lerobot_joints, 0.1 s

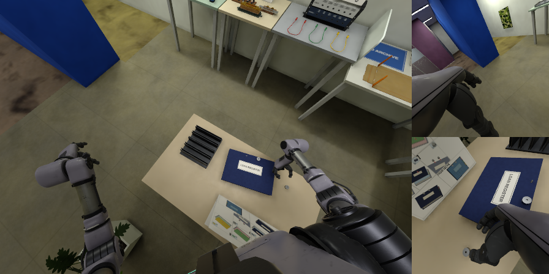R joints -13 37 70 57 -92 -58, 114 -500 876, -78 -11 -62, 34 76 -56, 44, tips 15 17 124, 23 76 125, 5 77 125, -11 40 66, -27 37 59. L joints 14 23 96 10 -68 27, 575 432 1112, 14 -6 -99, -92 -39 -11, 96, tips 15 12 123, 26 -105 124, 5 -106 125, -16 -106 122, -40 -102 103. Torso joints 679. Base. Camera 212 -21 1766, 34 -14 -93, -37 -93 0
{"right_j1.pos": -12.7, "right_j2.pos": 37.0, "right_j3.pos": 70.4, "right_j4.pos": 56.9, "right_j5.pos": -92.5, "right_j6.pos": -58.0, "right_grip.pos": 46, "right_thumb_x.pos": 14.5, "right_thumb_y.pos": 17.0, "right_thumb_z.pos": 124.3, "right_index_x.pos": 23.1, "right_index_y.pos": 76.3, "right_index_z.pos": 125.1, "right_middle_x.pos": 5.0, "right_middle_y.pos": 76.5, "right_middle_z.pos": 125.1, "right_ring_x.pos": -11.3, "right_ring_y.pos": 39.8, "right_ring_z.pos": 66.2, "right_little_x.pos": -27.0, "right_little_y.pos": 37.4, "right_little_z.pos": 59.2, "left_j1.pos": 14.5, "left_j2.pos": 22.6, "left_j3.pos": 95.5, "left_j4.pos": 10.1, "left_j5.pos": -68.1, "left_j6.pos": 27.3, "left_grip.pos": 100, "left_thumb_x.pos": 15.0, "left_thumb_y.pos": 12.0, "left_thumb_z.pos": 123.1, "left_index_x.pos": 25.9, "left_index_y.pos": -105.5, "left_index_z.pos": 124.4, "left_middle_x.pos": 5.0, "left_middle_y.pos": -106.2, "left_middle_z.pos": 125.3, "left_ring_x.pos": -16.1, "left_ring_y.pos": -106.3, "left_ring_z.pos": 121.7, "left_little_x.pos": -39.7, "left_little_y.pos": -102.0, "left_little_z.pos": 103.2, "t1.pos": 678.8, "forward.pos": 0.0, "left.pos": 0.0, "turn_left.pos": 0.0}

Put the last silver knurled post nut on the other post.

{"right_j1.pos": -15.4, "right_j2.pos": 39.0, "right_j3.pos": 71.7, "right_j4.pos": 61.6, "right_j5.pos": -90.9, "right_j6.pos": -74.7, "right_grip.pos": 46, "right_thumb_x.pos": 14.5, "right_thumb_y.pos": 17.1, "right_thumb_z.pos": 124.3, "right_index_x.pos": 22.9, "right_index_y.pos": 77.0, "right_index_z.pos": 125.0, "right_middle_x.pos": 5.0, "right_middle_y.pos": 75.9, "right_middle_z.pos": 125.1, "right_ring_x.pos": -11.5, "right_ring_y.pos": 39.8, "right_ring_z.pos": 65.5, "right_little_x.pos": -27.5, "right_little_y.pos": 38.2, "right_little_z.pos": 58.9, "left_j1.pos": 14.5, "left_j2.pos": 22.6, "left_j3.pos": 95.5, "left_j4.pos": 10.1, "left_j5.pos": -68.1, "left_j6.pos": 27.3, "left_grip.pos": 100, "left_thumb_x.pos": 15.0, "left_thumb_y.pos": 11.9, "left_thumb_z.pos": 123.1, "left_index_x.pos": 25.9, "left_index_y.pos": -105.4, "left_index_z.pos": 124.4, "left_middle_x.pos": 5.0, "left_middle_y.pos": -106.2, "left_middle_z.pos": 125.3, "left_ring_x.pos": -16.1, "left_ring_y.pos": -106.3, "left_ring_z.pos": 121.7, "left_little_x.pos": -39.7, "left_little_y.pos": -102.0, "left_little_z.pos": 103.2, "t1.pos": 678.8, "forward.pos": 0.1, "left.pos": 0.1, "turn_left.pos": 0.0}
